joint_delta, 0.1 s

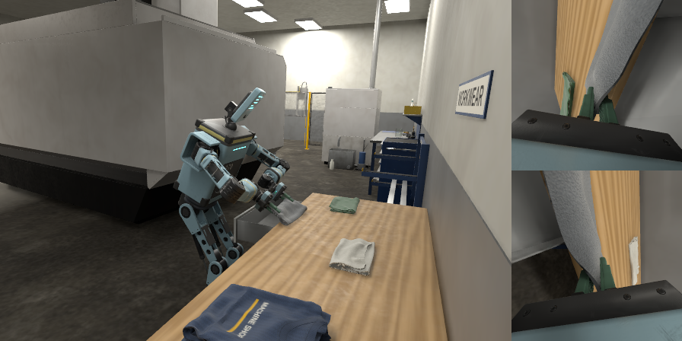R joints 86 32 -108 129 -3 -96 15, 442 -107 854, 84 0 -55, 55 0 84, 12. L joints 75 36 -97 129 -9 -93 5, 450 121 855, 85 1 -53, -53 0 -85, 10. Torso joints 440. Base. Camera 999 -1741 1449, -38 90 -20, 92 39 2

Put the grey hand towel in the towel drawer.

R543511554524637509467494 L542504550528641485468495 B500500500
